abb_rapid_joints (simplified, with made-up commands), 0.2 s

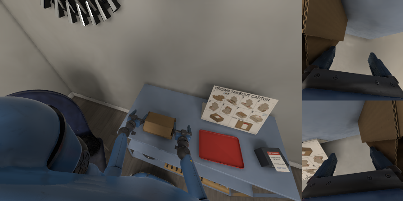R joints -27 -9 86 -67 -17 75, 540 -51 902, 93 17 -32, -16 99 6, 91. L joints 18 -13 90 72 -24 -75, 531 270 905, 94 -10 -32, 9 99 -6, 91. Torso joints 782. Base. Head 20 52. Camera 98 26 1701, 58 21 -79, 34 -94 0
T_ROB_R: MoveAbsJ [-26.6,-8.6,85.6,-67.0,-16.6,75.3], v10, fine, tool0;
T_ROB_R: g_MoveTo 90.8;
T_ROB_L: MoveAbsJ [17.7,-13.2,90.3,72.1,-23.9,-75.2], v10, fine, tool0;
T_ROB_L: g_MoveTo 91.0;
Set_torso [781.7];
Set_base [0.0,0.0,0.0];
Set_head [20.2,52.0];

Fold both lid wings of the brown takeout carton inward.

T_ROB_R: MoveAbsJ [-27.1,-7.9,84.5,-66.8,-17.0,74.8], v30, fine, tool0;
T_ROB_R: g_MoveTo 93.6;
T_ROB_L: MoveAbsJ [17.1,-12.9,89.4,71.3,-23.4,-75.1], v30, fine, tool0;
T_ROB_L: g_MoveTo 94.0;
Set_base [0.2,0.1,0.0];
